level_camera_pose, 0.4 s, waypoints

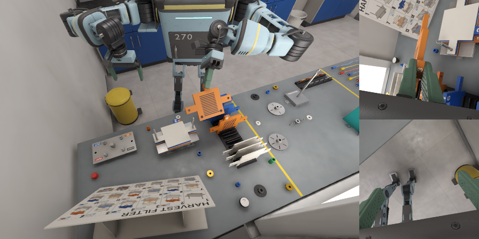R -249 487 580, 0 100 0, -100 0 5, 110. L 90 456 482, -22 59 -78, -23 74 63, 9. Base. Camera 726, -3 82 57, 100 4 0
R438622395500600500400500505110 L522614370478559422477574563009 B500500500

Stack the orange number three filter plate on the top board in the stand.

L500626366484525405490596527000
